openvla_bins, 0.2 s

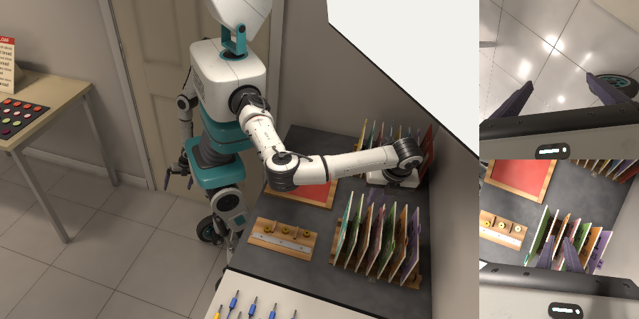R 412 128 1088, 2 55 83, 99 10 -9, 22. L -353 158 2034, -31 78 55, 88 2 47, 128. Base. Camera 1860, -2 -75 -67

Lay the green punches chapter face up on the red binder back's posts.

152 133 123 106 138 144 43 128 128 128 128 128 128 255 128 128 128
